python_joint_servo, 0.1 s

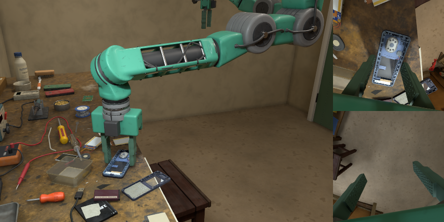R joints 25 -9 95 33 106 164 81, 444 -438 1006, 0 0 -100, 0 -100 0, 104. L joints 47 3 71 13 147 106 -159, 376 634 769, 0 -1 -100, -98 -19 0, 55. Torso joints 417. Base. Camera 32 1178 1160, 35 -86 -37, -93 -37 0
right.servo_j([0.428, -0.161, 1.653, 0.569, 1.846, 2.861, 1.418])
right.gripper.move(0.104)
left.servo_j([0.818, 0.060, 1.233, 0.224, 2.566, 1.845, -2.783])
left.gripper.move(0.055)
torso.move(0.417)
base.move(0.000, 0.000, 0.000)

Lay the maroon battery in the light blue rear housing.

right.servo_j([0.428, -0.161, 1.652, 0.570, 1.846, 2.861, 1.419])
left.servo_j([0.818, 0.056, 1.250, 0.224, 2.557, 1.863, -2.792])
left.gripper.move(0.064)
